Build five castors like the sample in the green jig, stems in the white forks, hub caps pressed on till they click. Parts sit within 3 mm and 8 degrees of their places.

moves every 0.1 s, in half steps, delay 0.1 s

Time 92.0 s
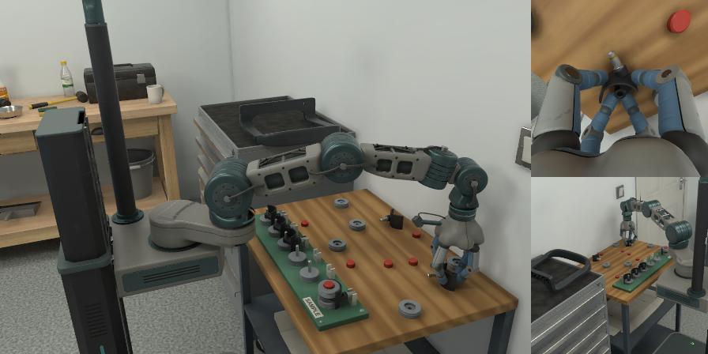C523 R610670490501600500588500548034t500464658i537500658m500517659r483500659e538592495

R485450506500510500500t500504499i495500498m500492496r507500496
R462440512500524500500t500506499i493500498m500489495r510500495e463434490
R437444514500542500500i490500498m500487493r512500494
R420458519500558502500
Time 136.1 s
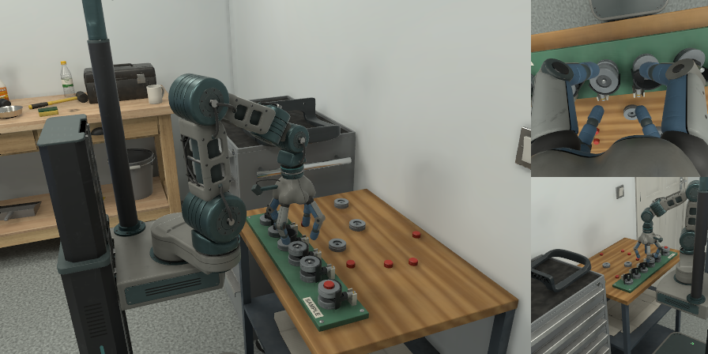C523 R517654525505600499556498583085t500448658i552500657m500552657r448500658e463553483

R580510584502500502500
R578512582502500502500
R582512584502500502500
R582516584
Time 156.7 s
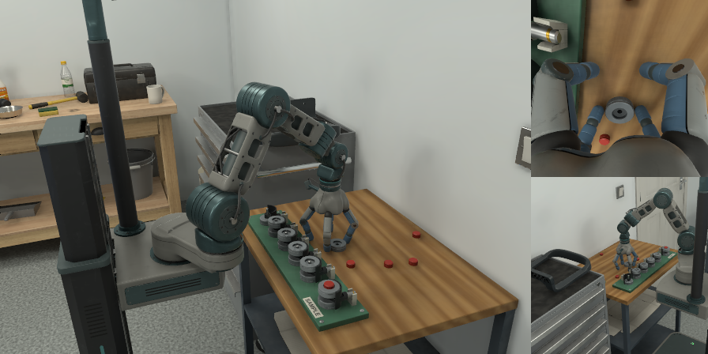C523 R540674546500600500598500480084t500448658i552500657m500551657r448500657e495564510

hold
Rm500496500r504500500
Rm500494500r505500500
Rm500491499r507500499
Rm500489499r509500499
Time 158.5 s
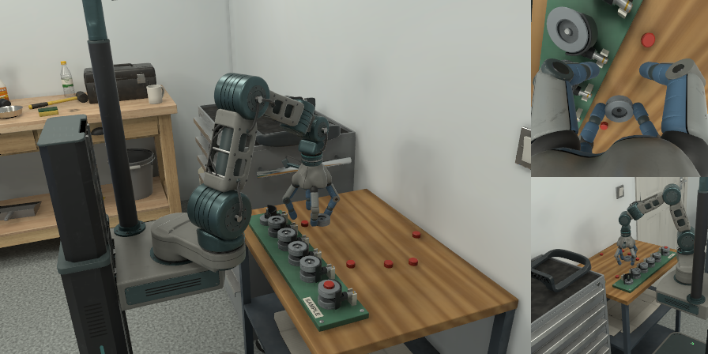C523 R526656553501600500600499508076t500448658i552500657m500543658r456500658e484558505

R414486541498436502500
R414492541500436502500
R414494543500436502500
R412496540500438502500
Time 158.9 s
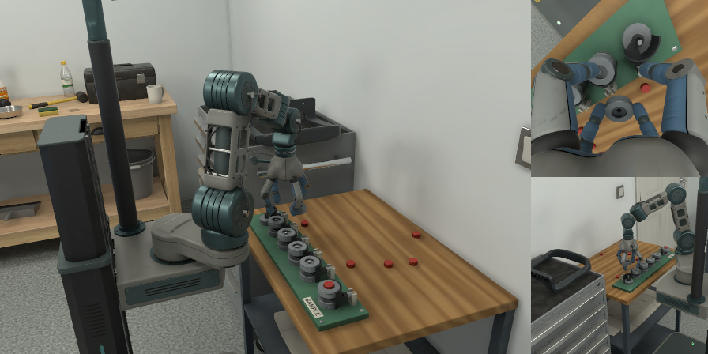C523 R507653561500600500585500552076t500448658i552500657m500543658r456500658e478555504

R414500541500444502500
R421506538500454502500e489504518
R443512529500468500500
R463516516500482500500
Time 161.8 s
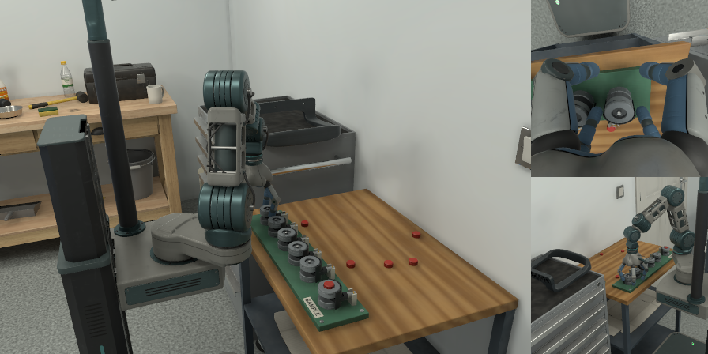C523 R487662571501600500555499583087t500448658i552500657m500554658r444500658e475557512

Rm500496500r505500500
hold
hold
hold
R500490500
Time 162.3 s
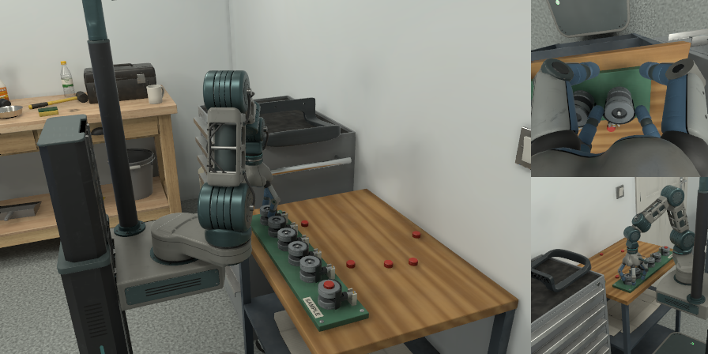C523 R487662571501600500555499583085t500448658i552500657m500552658r448500658e475557512

R500480500
R500474500
R500478500
R500488500
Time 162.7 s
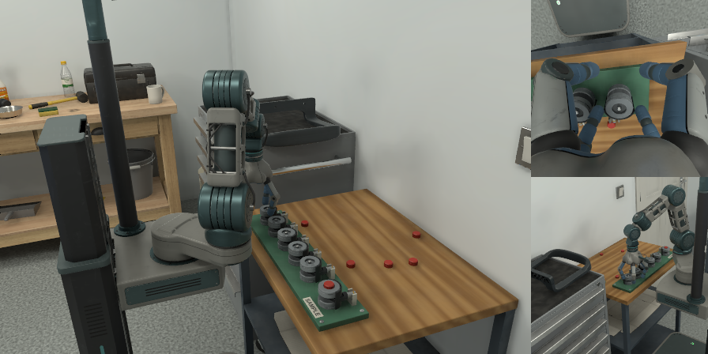C523 R487659571501600500555499583084t500448658i552500657m500552658r448500658e475556510

R500496500
hold
hold
R508488501t500512500i488500500m500487500r512500500
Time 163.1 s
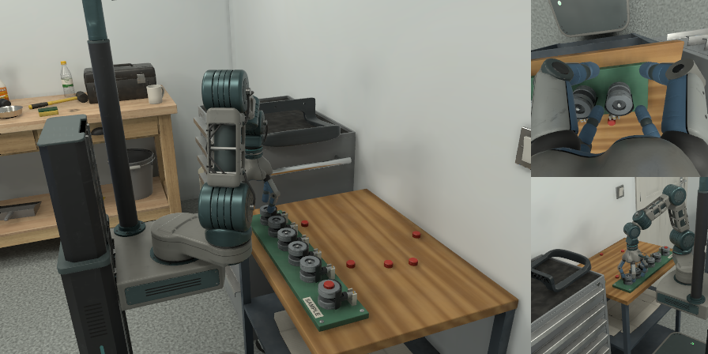C523 R487657571501600500555499583084t500448658i552500657m500552658r448500658e475556510

R520476501
R544478503t500512500i488500500m500487500r513500500
R566486503t500513500i488500500m500486500r514500500
R584496506t500512500i488500500m500487500r514500500
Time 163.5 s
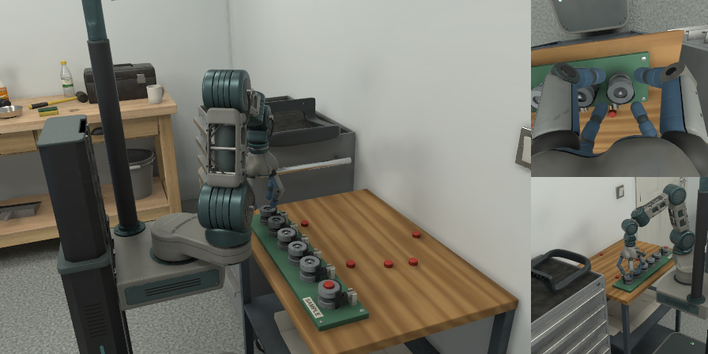C523 R491653571501600500555499583062t500459658i541500658m500540658r459500658e475555509

R592506505500500500500t500506500i489500500m500493500r507500500
R594516505t500505500i494500500m500495499r506500499
R592522505500500500500t500503499i497500499m500496498r504500498
R582532505t500507498i493500497m500489496r511500496
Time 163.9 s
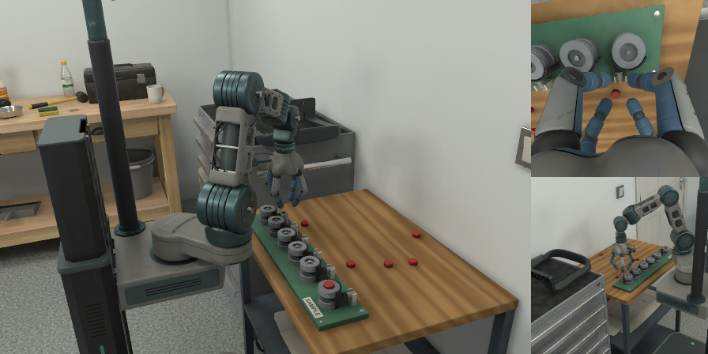C523 R512655572500600500555500584039t500471658i529500658m500529658r470500658e482557514

R566540505500500500500t500502499i496500499m500496499r504500499
R540540502t500504498i491500497m500493497r507500497
R518534501t500498501i502500501m500505502r496500502
R504518501
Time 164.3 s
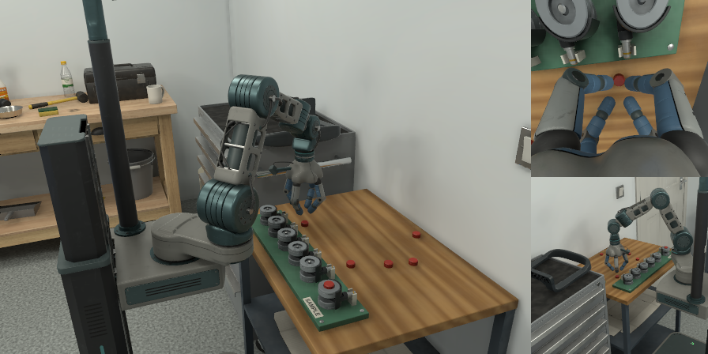C523 R524663573499600500555501584027t500475656i523500655m500522655r478500655e490561521

R500506500i505500502
hold
hold
hold
R500512500
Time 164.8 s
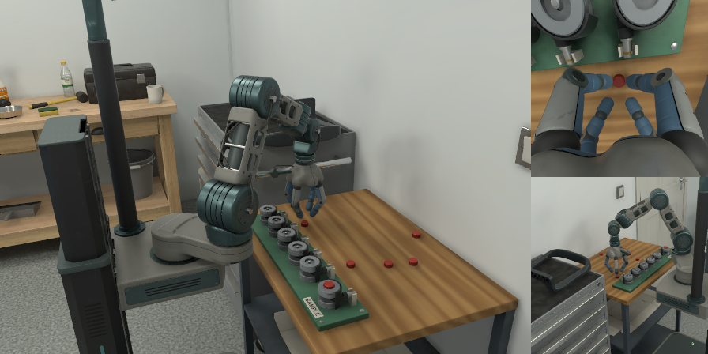C523 R525664573500600500555500584035t500473657i527500657m500527657r473500657e490562522

R500526498
R500534498
R500534498e507516507
R500530500
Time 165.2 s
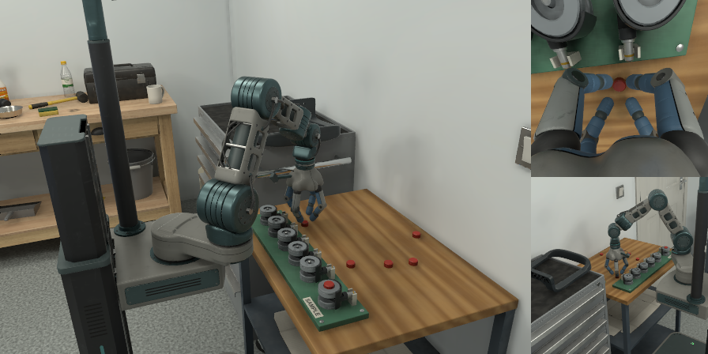C523 R525668573500600500555500584035t500473657i527500657m500527657r473500657e492563523

R498524500
R500514502
R500506500
Rr499500500
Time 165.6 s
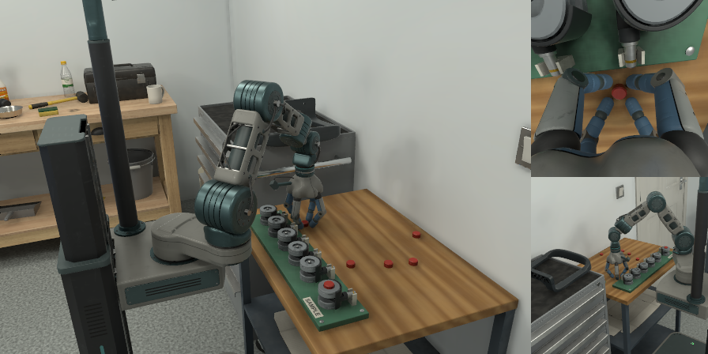C523 R525674573500600500555500584035t500473657i527500657m500527657r473500657e492566525

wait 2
Rt500504500i496500500m500496500r504500500
hold
Rt500504500i496500500
Rt500504500i496500500m500495500r504500500
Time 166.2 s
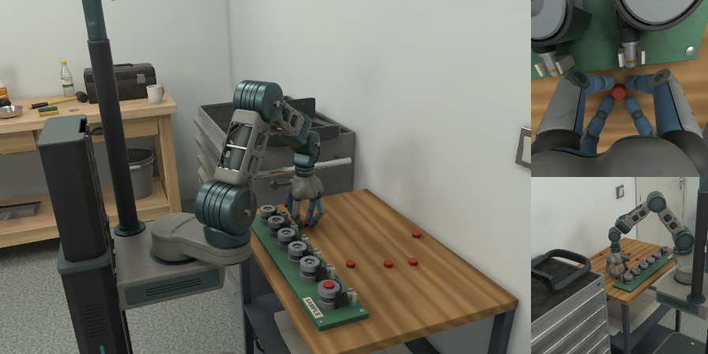C523 R525674573500600500555500584029t500476657i524500657m500524657r476500657e492566525

Rt500504500i496500500r504500500
Rt500504500i496500500m500496500r504500500
Rt500509496i487500494m500487494r513500494
Rt500515492i477500487m500477487r523500487
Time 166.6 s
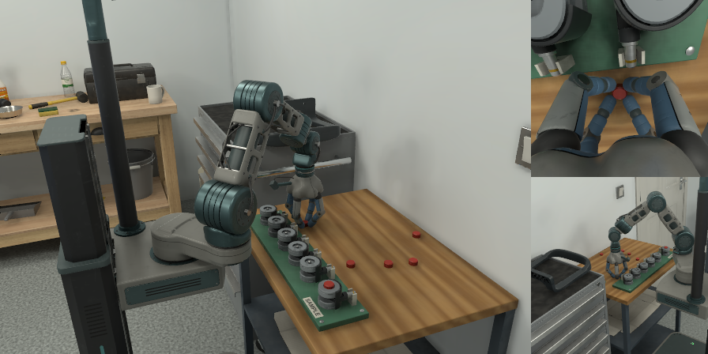C523 R525674573500600500555500584022t500480657i521500657m500521657r479500657e492566525

R500494500t500515491i476500486m500476486r524500486
R498476500t500513493i479500488m500479488r521500488
R490454500i479500488m500479488
R474436500t500513493i477500487m500477487r523500487
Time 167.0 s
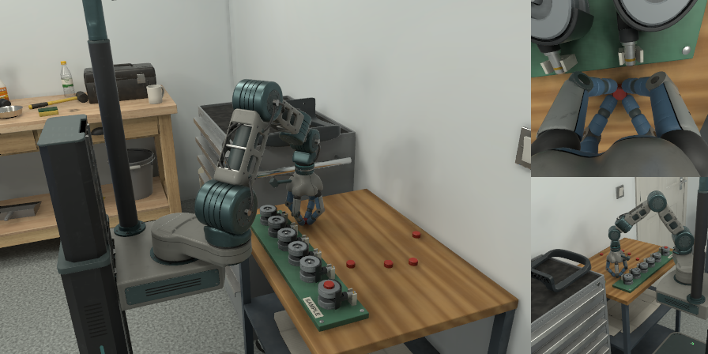C523 R524671573500600500555500584017t500482656i518500656m500519656r482500656e492565524

R451430500500498500500t500514493
R431434499i477500486m500476486
R419446499500496500500
R415456500
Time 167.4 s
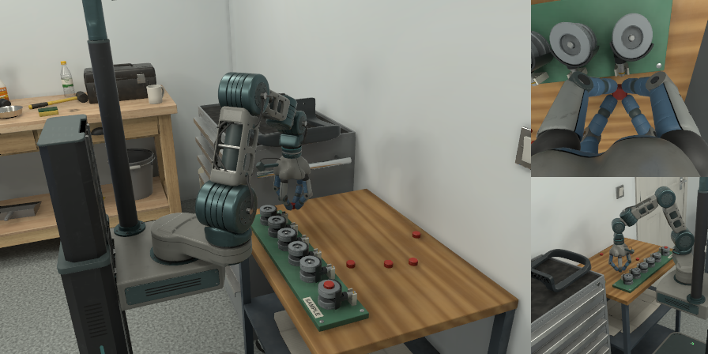C523 R513657573501600501554499584017t500482656i518500656m500519656r482500656e484559517

R421470501498498502500
R433488501498498502500
R456508499
R478526498
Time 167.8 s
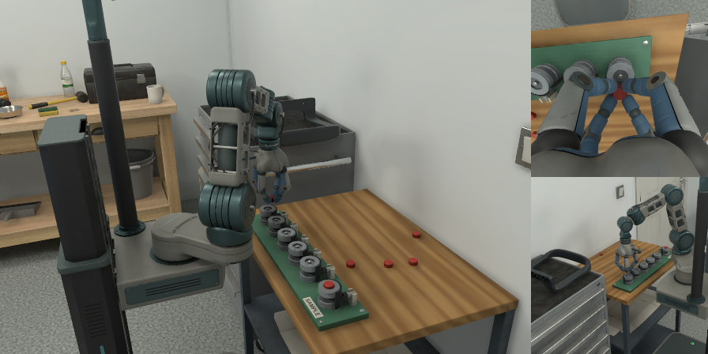C523 R497652573501600500552499585017t500482656i518500656m500519656r482500656e478556511

R492532501
R498528502
R500516500
R500506498
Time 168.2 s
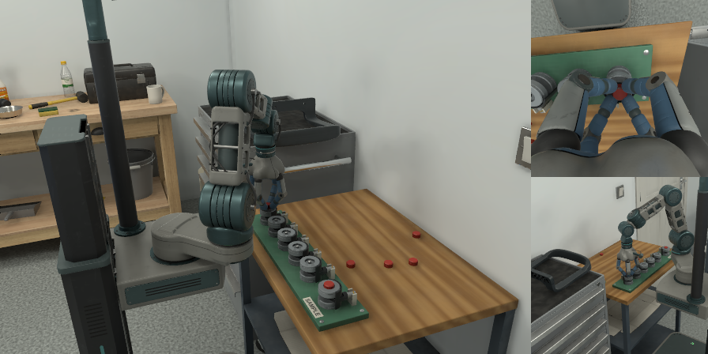C523 R496657573500600500552500585017t500482656i518500656m500519656r482500656e478556513

hold
hold
Rt500507497i488500494m500488494r512500494
Rt500501500i501500500m500500501r500500501
Rt500498500i502500500m500502500r498500500
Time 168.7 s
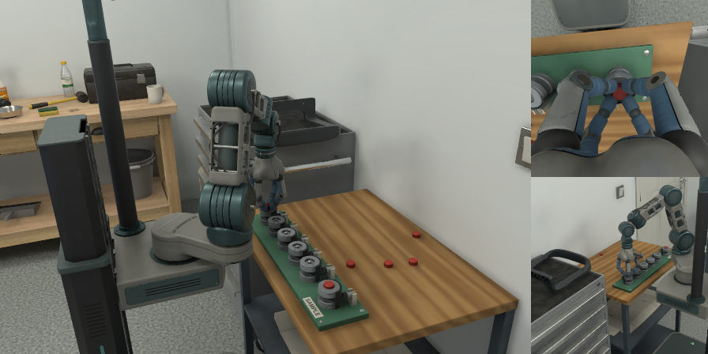C523 R496658573500600500552500585017t500482656i518500656m500519656r482500656e478556513

Rt500496500i504500500m500504500r496500500
R502504500t500496499i504500499m500505499r495500499
Ri503500500m500504500r496500500
Rt500497500i503500500m500504500r496500500
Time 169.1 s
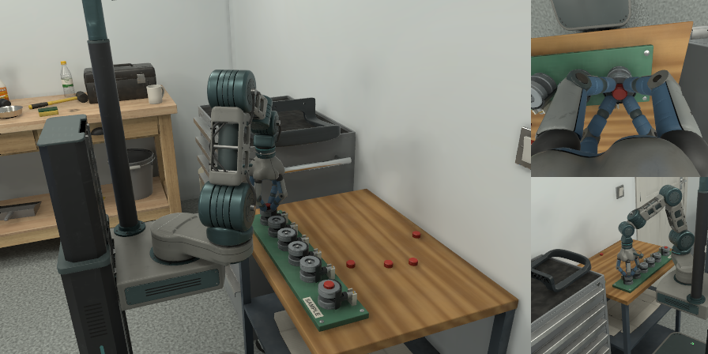C523 R496658573500600500552500585024t500479656i521500656m500521656r479500656e478556513

Ri503500501m500503501
R500492500t500498501m500503501r497500501
R500474500t500500501
R511460496t500500501m500501500
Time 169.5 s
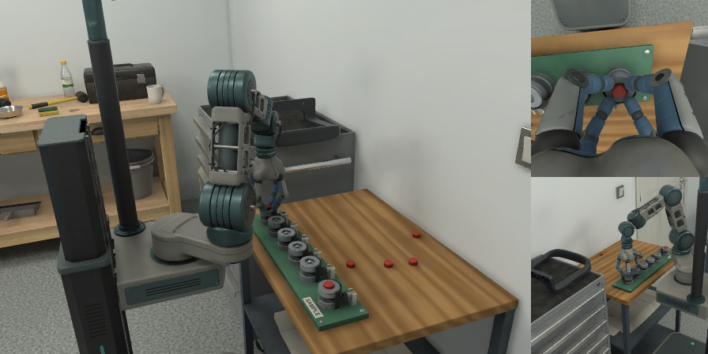C523 R496658573500600500552500585030t500476656i524500656m500525656r475500656e478556513

R529462484t500499501i502500501m500501501r499500501
R552472470t500498501m500501501r499500501
R576482454i502500501m500501501r499500501
R592492446t500498500m500501500r499500500
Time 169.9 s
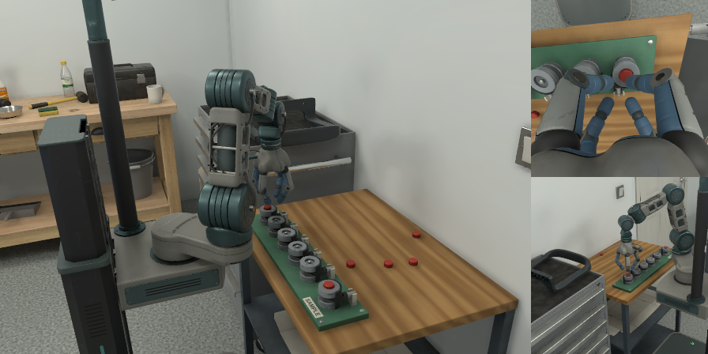C523 R500651571500600500552500585032t500475657i526500657m500526657r474500657e478555508

R597500441r499500500
R598504443
R599508441
R599508441
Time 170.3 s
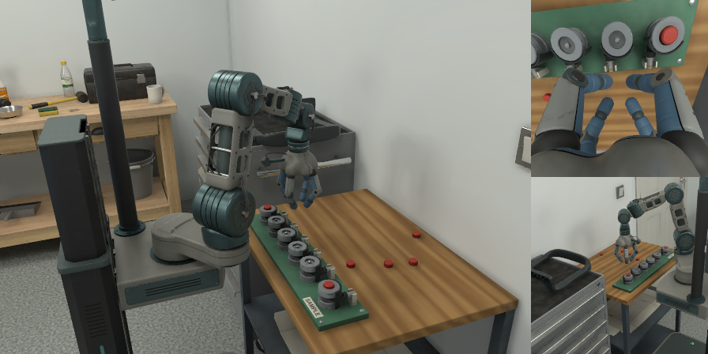C523 R521649558500600500552500585035t500473657i527500657m500527657r473500657e481556505

R598508443
R598508443e541520495
R596508443
R597508441
